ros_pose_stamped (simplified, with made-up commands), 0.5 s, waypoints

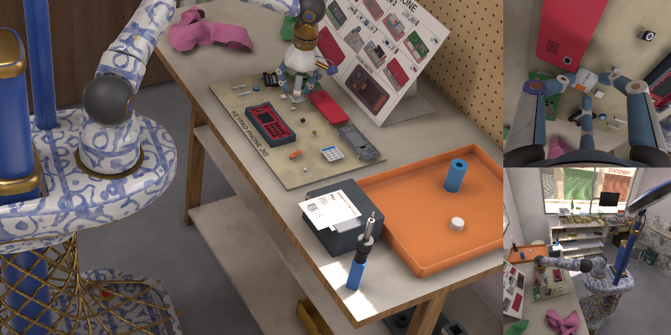R 570 86 32, 0 0 -100, -100 -7 0, 41, tips 0 -29 147, 25 14 147, -25 14 147. Base. Camera -265 -1440 1351, 32 66 -68, 93 -35 10
pose: {position: {x: 0.5697, y: 0.0856, z: 0.0321}, orientation: {x: 0.730, y: -0.683, z: 0.000, w: 0.001}}
gripper: {position: 0.0408}
thumb: {thumb_x: 0.0000, thumb_y: -0.0285, thumb_z: 0.1467}
index: {index_x: 0.0246, index_y: 0.0140, index_z: 0.1467}
middle: {middle_x: -0.0246, middle_y: 0.0139, middle_z: 0.1467}
base: {forward: 0.0000, left: 0.0000, turn_left: 0.000}

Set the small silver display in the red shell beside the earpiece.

pose: {position: {x: 0.5696, y: 0.0857, z: 0.0252}, orientation: {x: 0.730, y: -0.683, z: 0.000, w: 0.001}}
gripper: {position: 0.0359}
thumb: {thumb_x: 0.0000, thumb_y: -0.0245, thumb_z: 0.1467}
index: {index_x: 0.0216, index_y: 0.0120, index_z: 0.1467}
middle: {middle_x: -0.0217, middle_y: 0.0120, middle_z: 0.1467}
base: {forward: -0.0001, left: 0.0001, turn_left: 0.000}
